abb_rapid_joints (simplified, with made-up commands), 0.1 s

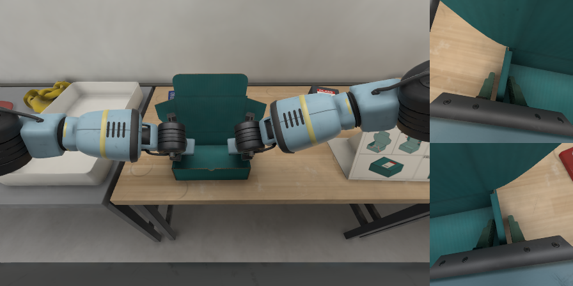R joints 124 17 -126 99 -120 60 -86, 563 -108 822, 47 -10 -88, 1 -99 12, 30. L joints 110 28 -108 101 -130 73 -96, 561 131 823, 48 12 -87, 1 -99 -13, 30. Torso joints 414. Base. Head 0 50. Camera 182 0 1317, 65 0 -76, 0 -100 0
T_ROB_R: MoveAbsJ [123.8,17.4,-126.2,98.7,-120.2,60.4,-86.5], v10, fine, tool0;
T_ROB_R: g_MoveTo 29.6;
T_ROB_L: MoveAbsJ [110.1,27.6,-107.8,101.2,-130.0,73.4,-95.8], v10, fine, tool0;
T_ROB_L: g_MoveTo 29.5;
Set_torso [414.5];
Set_base [0.0,0.0,0.0];
Set_head [0.0,50.0];

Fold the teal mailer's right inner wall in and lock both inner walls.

T_ROB_R: MoveAbsJ [123.7,18.6,-126.2,100.7,-124.2,60.0,-82.8], v80, fine, tool0;
T_ROB_R: g_MoveTo 33.6;
T_ROB_L: MoveAbsJ [109.9,29.1,-107.5,103.1,-132.4,72.0,-93.9], v80, fine, tool0;
T_ROB_L: g_MoveTo 33.6;
Set_torso [413.3];
Set_base [0.0,-0.1,0.0];
